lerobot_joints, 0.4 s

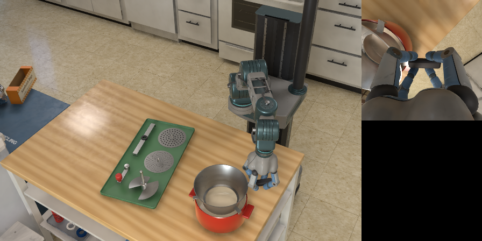R joints -3 -34 36 66 8 79 -55, 612 274 155, 1 -2 -100, 11 99 -2, 32, tips 0 -26 156, 26 0 157, 0 25 156, -26 0 157. Torso joints 593. Base. Camera 1553 634 1359, -60 -44 -67, -54 84 -6
{"j1.pos": -2.9, "j2.pos": -33.7, "j3.pos": 35.6, "j4.pos": 65.5, "j5.pos": 7.9, "j6.pos": 79.0, "j7.pos": -54.9, "grip.pos": 20, "thumb_x.pos": 0.0, "thumb_y.pos": -26.1, "thumb_z.pos": 155.9, "index_x.pos": 26.0, "index_y.pos": 0.0, "index_z.pos": 156.6, "middle_x.pos": 0.0, "middle_y.pos": 25.2, "middle_z.pos": 156.4, "ring_x.pos": -25.5, "ring_y.pos": 0.0, "ring_z.pos": 156.9, "t1.pos": 592.5, "forward.pos": 0.0, "left.pos": 0.0, "turn_left.pos": 0.0}

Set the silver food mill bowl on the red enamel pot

{"j1.pos": -2.5, "j2.pos": -34.6, "j3.pos": 35.8, "j4.pos": 67.6, "j5.pos": 8.5, "j6.pos": 76.5, "j7.pos": -55.0, "grip.pos": 11, "thumb_x.pos": 0.0, "thumb_y.pos": -7.0, "thumb_z.pos": 146.8, "index_x.pos": -6.6, "index_y.pos": 0.0, "index_z.pos": 137.9, "middle_x.pos": 0.0, "middle_y.pos": -5.9, "middle_z.pos": 139.3, "ring_x.pos": 7.0, "ring_y.pos": 0.0, "ring_z.pos": 137.4, "t1.pos": 592.6, "forward.pos": 0.2, "left.pos": 0.0, "turn_left.pos": 0.0}
